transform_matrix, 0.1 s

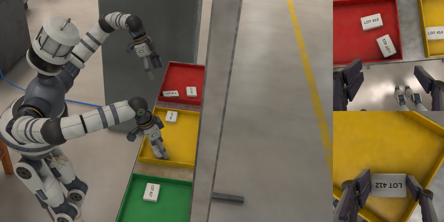R 544 -198 1028, 32 23 -92, 54 -84 -2, 69. L 446 186 1120, 40 -3 -91, -8 -100 0, 95. Camera 706 -1255 1972, -11 80 -59, 99 16 4
right matrix: 0.776 0.544 0.320 0.544 0.493 -0.839 0.231 -0.198 0.394 -0.021 -0.919 1.028; gripper: 0.069
left matrix: 0.911 -0.082 0.404 0.446 -0.076 -0.997 -0.031 0.186 0.405 -0.003 -0.914 1.120; gripper: 0.095

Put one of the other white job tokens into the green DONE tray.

right matrix: 0.776 0.544 0.318 0.544 0.493 -0.839 0.232 -0.198 0.393 -0.023 -0.919 1.033; gripper: 0.058
